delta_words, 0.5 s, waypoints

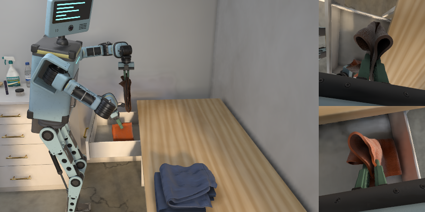R -244 957 1934, 45 89 -9, 10 -15 -98, 11. L -226 695 2176, -1 100 1, 99 1 11, 10. Base. Camera 1772, 1 38 92, 100 -1 0

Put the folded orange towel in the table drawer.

R left 6 down 60 away 54 tipnear 7 tipright 1 close 5 L right 0 tipaway 0 close 5 B500500500
